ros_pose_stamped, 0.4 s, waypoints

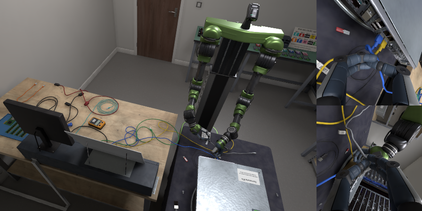R 547 -57 955, 31 92 -24, -34 34 87, 0, tips 0 -8 145, 12 4 147, -12 6 147. L 659 16 884, 59 -19 -79, 46 -73 52, 0, tips 0 2 126, 12 6 122, -12 -1 129. Base. Camera 1466 -332 2107, -70 -11 -70, -24 97 8
right_pose: {position: {x: 0.5466, y: -0.0571, z: 0.9549}, orientation: {x: -0.048, y: 0.785, z: 0.571, w: 0.235}}
right_gripper: {position: 0.0000}
right_thumb: {thumb_x: 0.0000, thumb_y: -0.0080, thumb_z: 0.1455}
right_index: {index_x: 0.0115, index_y: 0.0038, index_z: 0.1468}
right_middle: {middle_x: -0.0115, middle_y: 0.0062, middle_z: 0.1467}
left_pose: {position: {x: 0.6590, y: 0.0156, z: 0.8843}, orientation: {x: 0.892, y: 0.313, z: 0.261, w: 0.197}}
left_gripper: {position: 0.0000}
left_thumb: {thumb_x: 0.0000, thumb_y: 0.0019, thumb_z: 0.1256}
left_index: {index_x: 0.0115, index_y: 0.0060, index_z: 0.1222}
left_middle: {middle_x: -0.0115, middle_y: -0.0015, middle_z: 0.1286}
base: {forward: 0.0000, left: 0.0000, turn_left: 0.000}

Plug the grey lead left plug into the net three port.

right_pose: {position: {x: 0.5475, y: -0.0570, z: 0.9546}, orientation: {x: -0.047, y: 0.785, z: 0.571, w: 0.235}}
right_thumb: {thumb_x: 0.0000, thumb_y: 0.0148, thumb_z: 0.1327}
right_index: {index_x: 0.0115, index_y: -0.0134, index_z: 0.1370}
right_middle: {middle_x: -0.0115, middle_y: -0.0109, middle_z: 0.1376}
left_pose: {position: {x: 0.6582, y: 0.0158, z: 0.8746}, orientation: {x: 0.894, y: 0.314, z: 0.252, w: 0.196}}
left_thumb: {thumb_x: 0.0000, thumb_y: -0.0070, thumb_z: 0.1208}
left_index: {index_x: 0.0115, index_y: 0.0046, index_z: 0.1250}
left_middle: {middle_x: -0.0115, middle_y: 0.0048, middle_z: 0.1248}
